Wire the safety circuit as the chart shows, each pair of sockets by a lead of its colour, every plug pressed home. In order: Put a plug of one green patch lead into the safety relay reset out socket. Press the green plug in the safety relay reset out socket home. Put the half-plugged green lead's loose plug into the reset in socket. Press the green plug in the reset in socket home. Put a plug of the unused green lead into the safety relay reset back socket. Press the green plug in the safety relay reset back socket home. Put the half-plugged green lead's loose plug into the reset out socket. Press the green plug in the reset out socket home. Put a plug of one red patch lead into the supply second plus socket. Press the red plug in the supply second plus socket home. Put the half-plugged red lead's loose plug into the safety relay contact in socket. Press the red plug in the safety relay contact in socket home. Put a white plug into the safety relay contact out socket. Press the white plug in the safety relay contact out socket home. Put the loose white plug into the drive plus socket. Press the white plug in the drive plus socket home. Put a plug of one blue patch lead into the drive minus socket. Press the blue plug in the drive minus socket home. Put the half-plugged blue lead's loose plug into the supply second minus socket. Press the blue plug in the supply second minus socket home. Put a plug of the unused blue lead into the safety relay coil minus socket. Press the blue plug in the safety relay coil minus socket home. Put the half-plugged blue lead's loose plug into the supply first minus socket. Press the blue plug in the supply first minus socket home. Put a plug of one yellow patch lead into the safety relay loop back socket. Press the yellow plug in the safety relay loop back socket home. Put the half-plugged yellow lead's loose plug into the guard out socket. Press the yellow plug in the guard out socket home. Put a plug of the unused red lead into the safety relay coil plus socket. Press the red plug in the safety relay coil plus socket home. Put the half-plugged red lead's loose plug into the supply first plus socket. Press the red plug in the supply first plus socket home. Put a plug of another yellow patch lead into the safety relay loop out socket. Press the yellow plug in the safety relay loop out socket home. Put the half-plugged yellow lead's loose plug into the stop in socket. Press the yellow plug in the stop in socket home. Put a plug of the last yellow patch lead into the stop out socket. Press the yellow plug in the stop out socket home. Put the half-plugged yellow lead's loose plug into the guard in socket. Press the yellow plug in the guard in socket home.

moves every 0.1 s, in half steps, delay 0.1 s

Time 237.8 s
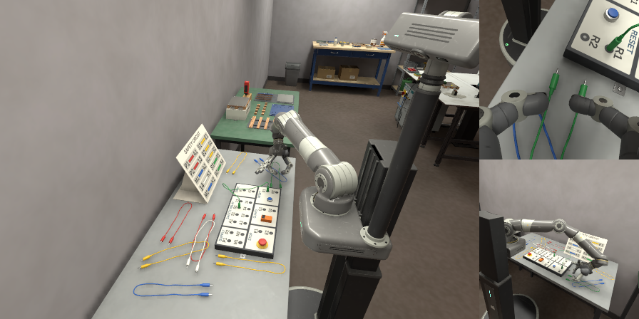C530 R565729596502572430402487483023t500476658i530623658m500522660r470625657e566638555

R498512499494500500500
hold
hold
hold
R501516484502502501500
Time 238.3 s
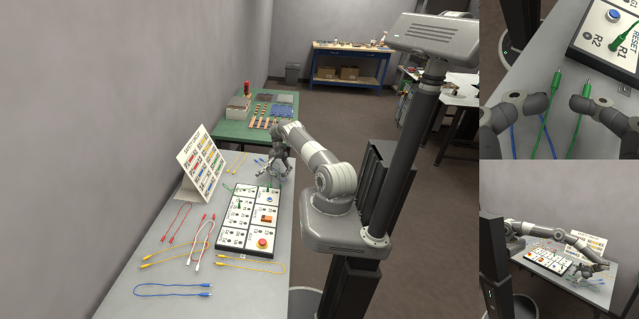C530 R565731596503569427402486483023t500476658i530623658m500522660r470625657e568643556

R504530470
R505532468500502500500
R503528473
R503524480502502501500
R501518484502502501500
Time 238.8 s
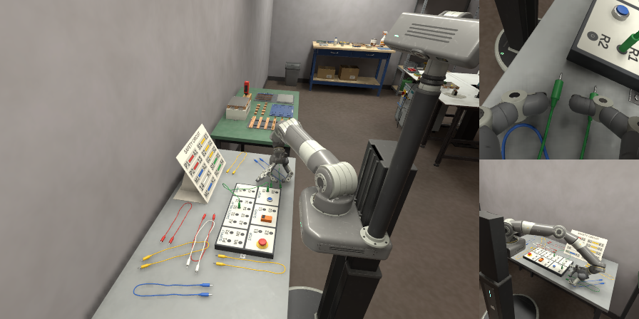C530 R565738589501569427402486485023t500476658i530623658m500522660r470625657e563640555

R501512492
R501508498
R500506500
hold
hold
Rt500503501m500495500
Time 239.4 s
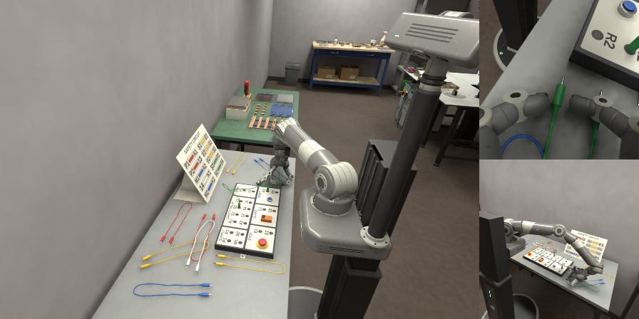C530 R566741587501569428402486486021t500477657i530623658m500522660r470625657e561639554

hold
Rt500503501m500495500
Rt500503501m500495500
Rt500503501m500495500
Rt500503501m500495500
